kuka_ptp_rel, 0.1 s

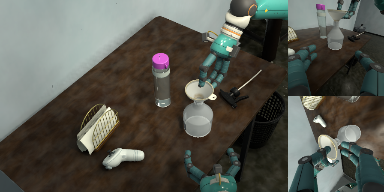R joints -5 67 47 138 -83 73 -7, 370 -320 172, 47 47 -75, -59 -46 -66, 26, tips 0 -22 145, 12 21 147, -12 21 147. L joints 80 48 -80 116 -146 1 -64, 384 -129 84, 4 -98 -21, -100 -4 1, 100, tips 0 59 145, 12 -58 146, -12 -58 146. Torso joints 390. Camera 512 430 963, 4 -67 -74, -100 3 -8

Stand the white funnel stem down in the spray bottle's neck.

R: PTP_REL {A1 -0.72, A2 -0.63, A3 2.78, A4 -0.04, A5 1.78, A6 1.64, A7 -0.61}
R: GRIP(26.2)
L: GRIP(100.4)
